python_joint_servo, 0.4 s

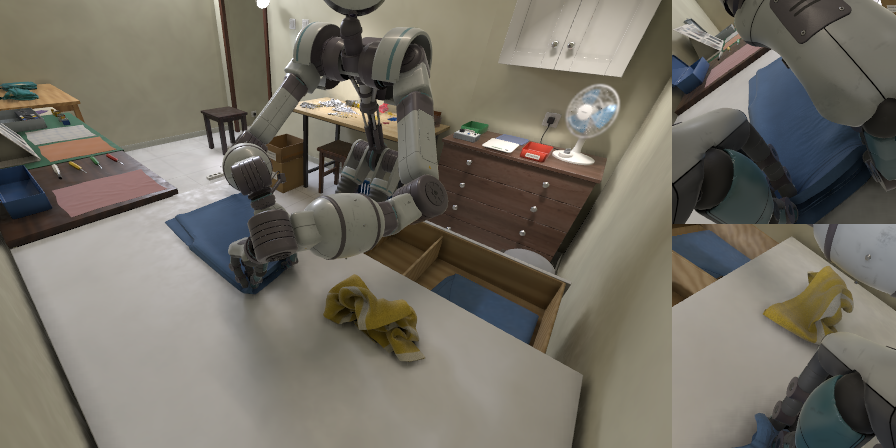R joints 74 4 -58 83 59 -77 -30, 651 243 175, 0 -7 -100, 0 100 -7, 0, tips 18 42 152, 31 59 154, 5 62 155. L joints 68 35 -33 75 85 -86 -72, 772 241 176, 1 -5 -100, 0 100 -5, 0, tips 22 -50 153, 29 -69 154, 6 -65 153. Torso joints 450. Base. Camera 1079 752 736, -65 -52 -55, -65 76 5
right.servo_j([1.285, 0.078, -1.018, 1.456, 1.033, -1.338, -0.518])
right.gripper.move(0.000)
right.move_thumb(0.018, 0.042, 0.152)
right.move_index(0.031, 0.059, 0.154)
right.move_middle(0.005, 0.062, 0.155)
left.servo_j([1.191, 0.603, -0.568, 1.302, 1.475, -1.509, -1.249])
left.gripper.move(0.000)
left.move_thumb(0.022, -0.050, 0.153)
left.move_index(0.029, -0.069, 0.154)
left.move_middle(0.006, -0.065, 0.153)
torso.move(0.450)
base.move(0.000, 0.000, 0.000)

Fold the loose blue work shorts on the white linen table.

right.servo_j([1.276, 0.105, -0.984, 1.506, 1.064, -1.334, -0.521])
right.move_thumb(0.024, 0.068, 0.143)
right.move_index(0.028, 0.043, 0.147)
right.move_middle(0.006, 0.053, 0.150)
left.servo_j([1.218, 0.607, -0.585, 1.344, 1.447, -1.533, -1.191])
left.move_thumb(0.025, -0.075, 0.143)
left.move_index(0.030, -0.053, 0.148)
left.move_middle(0.006, -0.059, 0.151)
